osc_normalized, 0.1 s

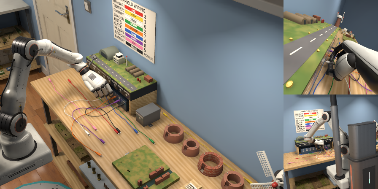R 641 111 35, 33 -19 -92, 2 -98 21, 0, tips 25 53 155, 28 78 157, 10 64 90, -14 61 80, -31 59 73. Base. Camera -134 -1266 1181, 48 65 -59, 80 -60 0

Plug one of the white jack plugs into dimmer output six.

[0.007, 0.001, 0.004, 0.000, 0.000, 0.000, 1.00, 0.001, 0.014, -0.006, 0.004, -0.011, -0.011, 0.000, 0.000, 0.000, 0.000, 0.000, 0.000, 0.000, 0.000, 0.000, 0.000, 0.000, 0.000]
